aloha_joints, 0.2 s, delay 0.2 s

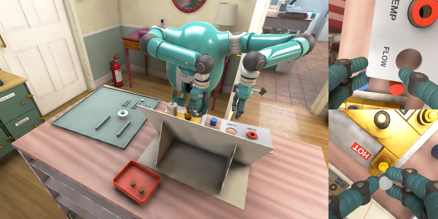R joints 115 22 -82 64 101 -87 -60, 521 73 961, 0 0 -100, -60 80 0, 6, tips 0 -12 145, 12 11 146, -12 11 146. L joints 106 74 -81 103 -78 86 52, 487 245 980, 0 0 -100, 100 0 0, 36, tips 0 27 145, 12 -26 146, -12 -26 147. Torso joints 447. Base. Camera 1174 78 1460, -78 -19 -60, -24 97 1
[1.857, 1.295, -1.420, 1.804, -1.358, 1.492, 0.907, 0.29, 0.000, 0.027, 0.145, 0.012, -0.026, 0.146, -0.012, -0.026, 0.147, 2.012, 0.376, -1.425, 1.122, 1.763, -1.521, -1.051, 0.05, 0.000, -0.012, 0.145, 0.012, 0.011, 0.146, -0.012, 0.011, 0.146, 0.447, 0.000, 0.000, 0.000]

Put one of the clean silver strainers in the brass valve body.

[1.857, 1.295, -1.420, 1.804, -1.358, 1.492, 0.907, 0.29, 0.000, 0.027, 0.145, 0.012, -0.026, 0.146, -0.012, -0.026, 0.147, 1.967, 0.366, -1.438, 1.130, 1.729, -1.485, -1.045, 0.00, 0.000, -0.002, 0.140, 0.012, 0.002, 0.143, -0.012, 0.003, 0.143, 0.446, 0.000, 0.000, 0.000]
